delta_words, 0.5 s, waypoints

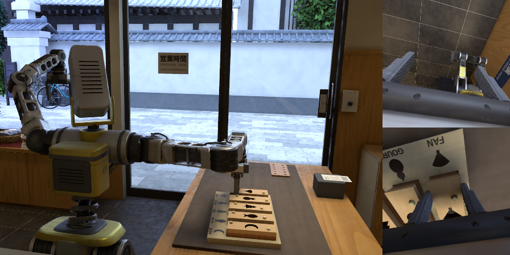R 192 501 1291, 1 100 0, 14 0 99, 51. L -650 183 1674, 0 100 0, 98 0 -19, 110. Base. Camera 1403, 0 19 98, 100 -2 0

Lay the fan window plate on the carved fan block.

R up 8 open 10 B500500500
